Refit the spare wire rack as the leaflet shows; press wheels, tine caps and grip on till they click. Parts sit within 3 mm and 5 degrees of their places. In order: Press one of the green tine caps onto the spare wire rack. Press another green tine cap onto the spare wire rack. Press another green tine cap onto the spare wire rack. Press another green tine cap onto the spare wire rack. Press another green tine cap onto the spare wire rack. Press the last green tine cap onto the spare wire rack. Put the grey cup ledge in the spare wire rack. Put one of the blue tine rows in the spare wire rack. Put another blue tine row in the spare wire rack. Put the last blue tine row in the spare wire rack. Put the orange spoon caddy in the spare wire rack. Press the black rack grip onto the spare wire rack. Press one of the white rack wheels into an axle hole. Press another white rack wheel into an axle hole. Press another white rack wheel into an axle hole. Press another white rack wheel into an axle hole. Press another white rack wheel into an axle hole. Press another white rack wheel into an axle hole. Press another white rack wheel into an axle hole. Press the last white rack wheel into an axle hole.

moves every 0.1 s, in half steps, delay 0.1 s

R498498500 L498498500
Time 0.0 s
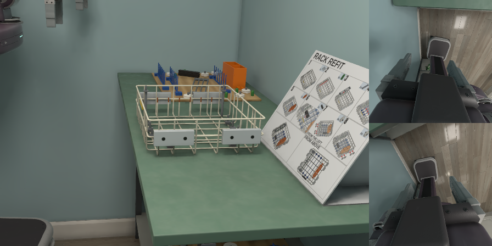C517 R394545644500600500504500400094e339447630 L400536729500600501503501400094e339446723

R500498494 L500500504500494500500
R502498482 L500500510500486498460
R511504452 L503516526500468498460
R518514416 L507540546500444496460
R526540389 L511572560502424496462
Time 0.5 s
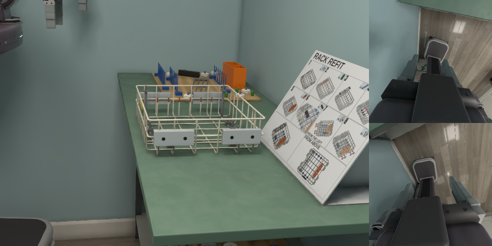C517 R395546638500600500504500400094e340447629 L400539733501600501520501402052e340446723

R531572373 L513598568504414496500
R533596373 L512614570504414496500
R529608381 L511618568506418494500
R520600408 L507606554506434494500
R507584444 L501588534504458496500
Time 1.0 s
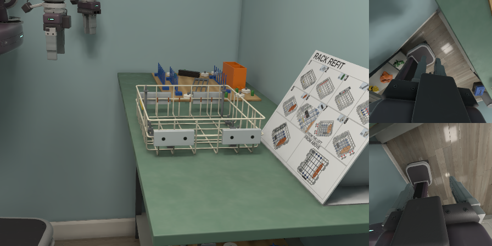C517 R403568607499600501504502400094e359454619 L404566750503600505581501441023e359453732

R501554476 L498560518504478498500
R496524492 L496528508
hold
L498500500
hold
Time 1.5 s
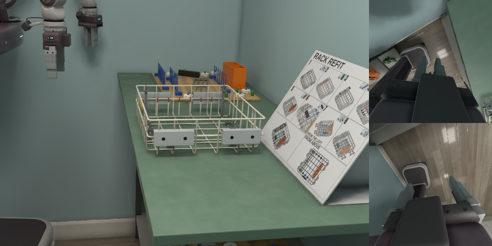C517 R404577602500600500504500400094e368461614 L404577754503600507588501453023e368460737

hold
hold
hold
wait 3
R498498500 L496496500
R496498500
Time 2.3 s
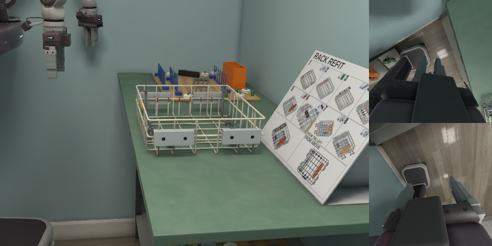C517 R404577602500600500504500400094e368461614 L404577754503600507588501453023e368460737

hold
hold
hold
R498496500 L498498500
R498486500e500488500 L498488500e502488502
R498472500e502472500 L498470500e502472502
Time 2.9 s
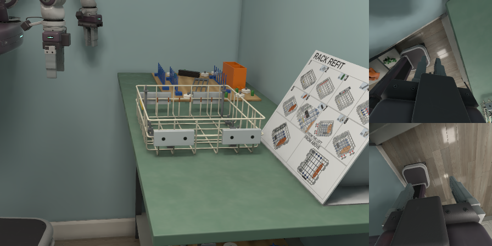C517 R404577602500600500504500400094e368461614 L404577754503600507588501453023e368460737

R498456500e502458500 L498456500e500456500
R498448500e498452500 L496448500e496452500
R498442500e494448502 L498442500e492448498
R498448500e496452500 L498446500e496452500
R498456500e502456498 L498456500e504456502
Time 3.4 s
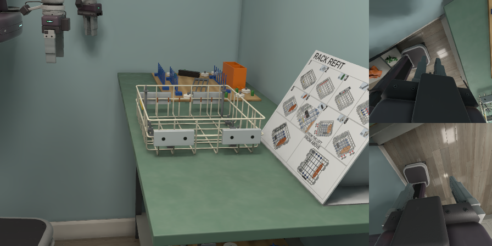C517 R404564602500600500504500400094e367450614 L404564754503600507588501453023e367449737

R498470500e510464496 L498472500e512466504
Le508482504
L498496500
R498498500
hold
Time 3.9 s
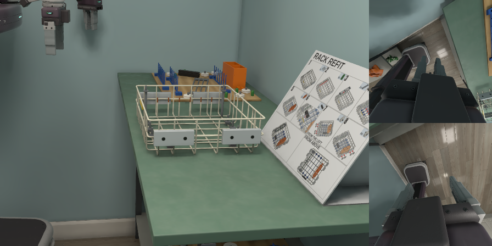C517 R404560602499600500504500400094e369443614 L404559754503600507588501453023e368442737

hold
hold
B504497501
B511492502
B519487504
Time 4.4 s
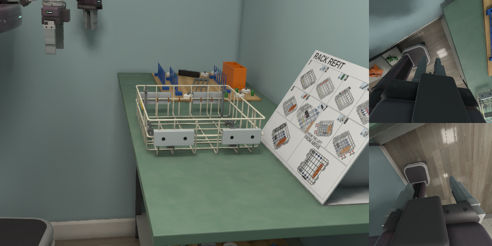C517 R405559602500600500504500400094e369443614 L404559753503600507588500453023e369442737

L506500494500500500500 B525482506
L506500494 B532477508
B538472509
B544469510
B548466510
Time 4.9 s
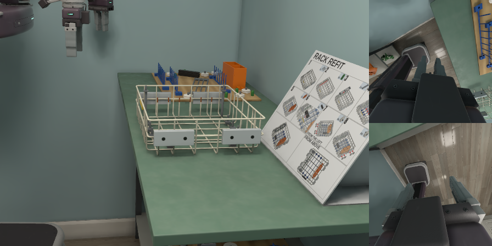C517 R423559593500600500507500400094e385443605 L419559745503600506590500456023e382442729

B553463511
B556460513
B558459513
B559459513
B559459513
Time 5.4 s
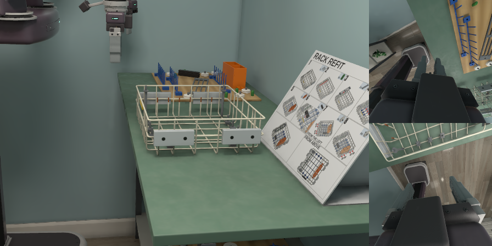C517 R457559579500600500511500401094e417443590 L446559730503600507591500460023e408442713

B558459513
B556460513
B553462512
B550465511
B546467510
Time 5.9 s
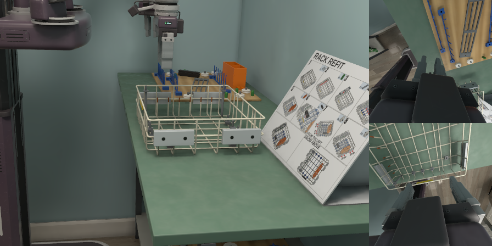C517 R492559566499600500516500401094e451443575 L474559717502600507593500464023e437442698

B540471509
B534476508
B528481507
B520485505
B513490503
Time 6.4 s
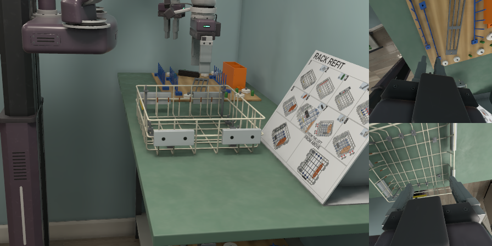C517 R514560559499600500519500402094e475443566 L491559709502600507594501467023e457442688

hold
hold
hold
hold
hold
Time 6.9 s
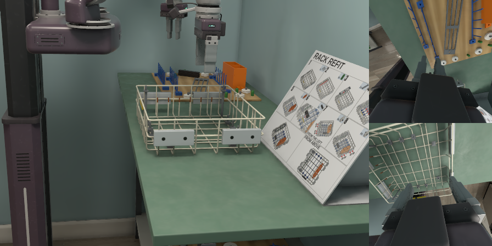C517 R516559559500600500519500402094e479443565 L493559708502600507594500467023e460442687

R502500498
hold
hold
hold
hold
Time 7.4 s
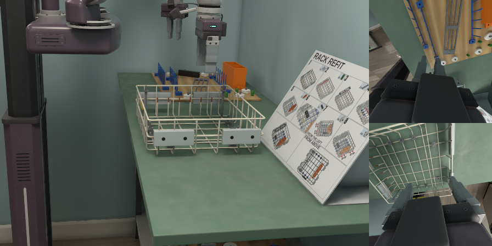C517 R516559559500600500519500402094e479443565 L493559708502600507594500467023e460442687

hold
L502498511
L503498527
L509500563504500499500
L516500596507500497500
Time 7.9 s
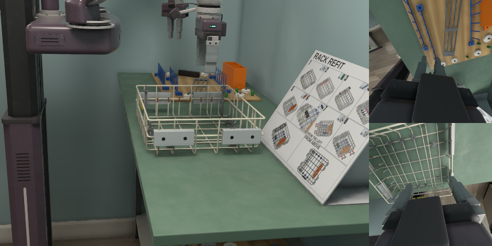C517 R516559558500600500519500402094e479443565 L494559712502600507594500467023e461443688

L519498621507500497500
L521502634507500497500
L523520638509500497500
L523542638511502498500
L525572638511502496500
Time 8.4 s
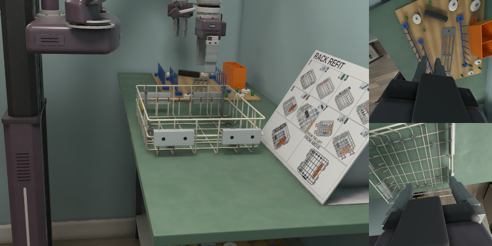C517 R516559559500600500519500402094e479443565 L499562745504599512594500467023e463452703

L523600638509500495500
L521614636509500495500
L519616625511500496500
L514608594
L510590557509500497500
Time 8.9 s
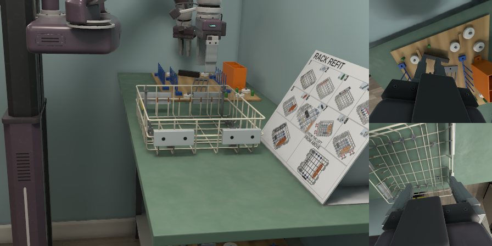C517 R516559559500600500519500402094e479443565 L505589779506598517594501466023e468485725

L506558525
L501526508
hold
hold
L500498498
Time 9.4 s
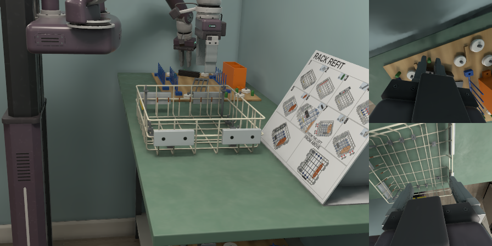C517 R516559559500600500519500402094e479443565 L506600785506598520594501466023e468503728

hold
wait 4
L498496498
hold
L499496496
hold
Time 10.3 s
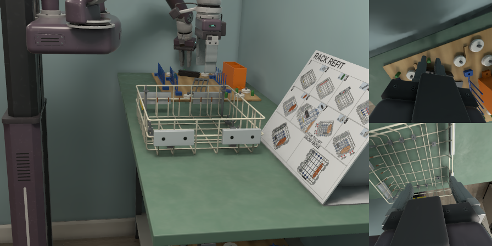C517 R516559559500600500519500402094e479443565 L506600785507598520594501466023e469503728

hold
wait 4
L496514499
L494530501
L494534501
L496524499
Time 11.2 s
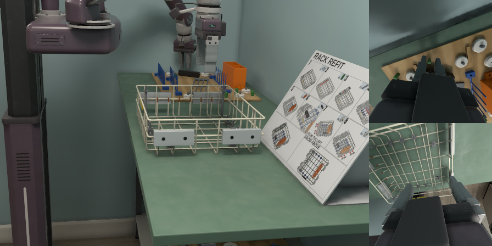C517 R516559559500600500519500402094e479443565 L506604785506598520594501466023e468506728

L498512498
hold
hold
L498496498500500500477
hold
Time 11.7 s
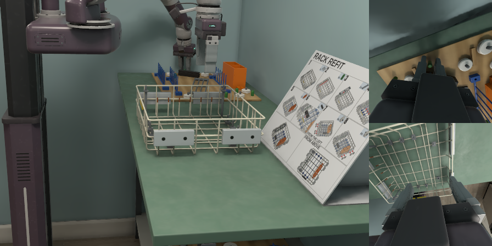C517 R516559559500600500519500402094e479443565 L506607785507598520594501466023e468509728

hold
L498498498
hold
hold
L498486498
L499468496
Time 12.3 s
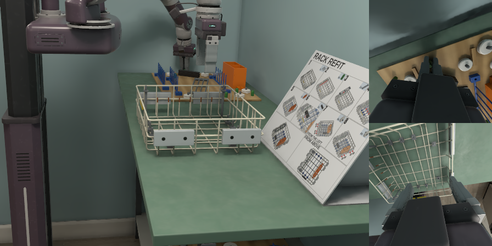C517 R516559559500600500519500402094e479443565 L506607785506598520594501466011e468509728

L499430484498502500500
L500398464496504501500
L505380426493510503500
L511384390489514506500
L513414366484518507500
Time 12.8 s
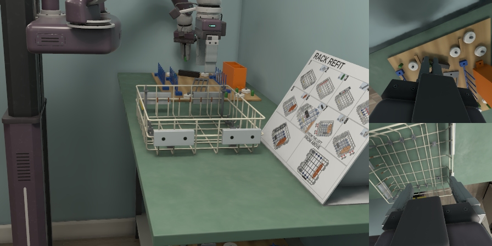C517 R516559559500600500519500402094e479443565 L507588778507598519593500463011e469487725

L513452358484518509500
L513480356484518509500
L513494358484520507500
L513498358486520508500
L511500356489520506500
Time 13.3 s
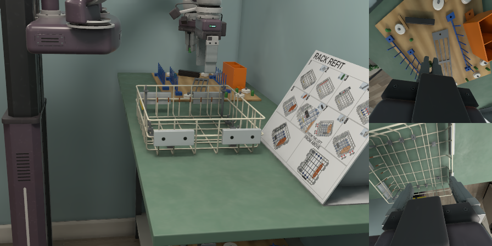C517 R516559559500600500519500402094e479443565 L511576742503600507585501448011e473467708

L513498358491518505500
L513498358493518503500
L514498360496520501500
L514500360498520502500
L514500360498518500500
